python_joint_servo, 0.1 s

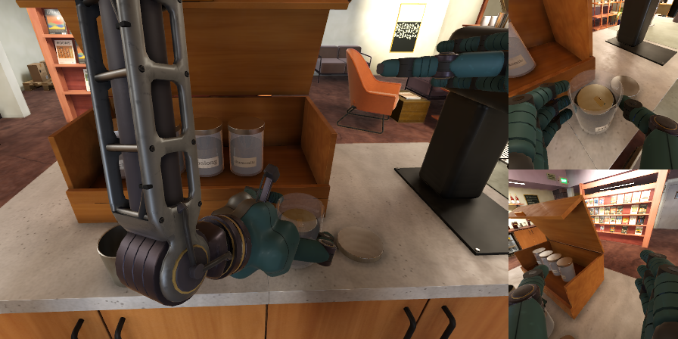R joints 16 27 -8 135 120 63 -85, 712 -168 387, 82 55 -17, 55 -83 -7, 202, tips 0 -119 232, 37 116 235, 0 116 235, -37 116 235. L joints 3 61 -25 135 129 75 -105, 592 95 82, 66 -58 -48, -66 -75 -1, 104, tips 0 69 232, 37 -64 235, 0 -64 235, -37 -64 235. Torso joints 265. Camera 147 214 487, 86 -6 -51, -7 -100 0
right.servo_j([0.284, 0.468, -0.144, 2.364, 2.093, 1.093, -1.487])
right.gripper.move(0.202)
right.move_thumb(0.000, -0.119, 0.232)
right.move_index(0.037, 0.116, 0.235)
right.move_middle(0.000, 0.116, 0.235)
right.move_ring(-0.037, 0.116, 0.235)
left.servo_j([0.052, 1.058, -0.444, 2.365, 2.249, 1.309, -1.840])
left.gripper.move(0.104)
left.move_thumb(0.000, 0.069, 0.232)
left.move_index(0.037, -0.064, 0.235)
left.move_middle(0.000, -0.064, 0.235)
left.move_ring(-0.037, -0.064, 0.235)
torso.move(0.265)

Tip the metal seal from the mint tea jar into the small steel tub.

left.gripper.move(0.091)
left.move_thumb(0.000, 0.070, 0.232)
left.move_index(0.037, -0.052, 0.235)
left.move_middle(0.000, -0.052, 0.235)
left.move_ring(-0.037, -0.052, 0.235)
